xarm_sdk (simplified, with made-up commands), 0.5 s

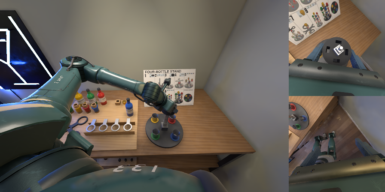R 310 -278 460, 0 0 -100, 0 -100 0, 110. L 480 107 220, 60 -25 -76, -36 -93 2, 77. Base. Head 30 40. Camera 103 43 595, 66 38 -64, 50 -87 0
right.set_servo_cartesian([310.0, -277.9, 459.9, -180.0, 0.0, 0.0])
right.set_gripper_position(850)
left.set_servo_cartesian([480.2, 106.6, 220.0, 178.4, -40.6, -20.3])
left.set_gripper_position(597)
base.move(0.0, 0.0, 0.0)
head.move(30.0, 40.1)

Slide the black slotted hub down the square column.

right.set_servo_cartesian([309.8, -278.0, 459.6, -180.0, 0.0, -0.1])
left.set_servo_cartesian([479.7, 106.3, 124.3, 178.4, -40.6, -20.4])
left.set_gripper_position(538)
base.move(-0.1, 0.2, 0.0)
head.move(29.9, 40.0)
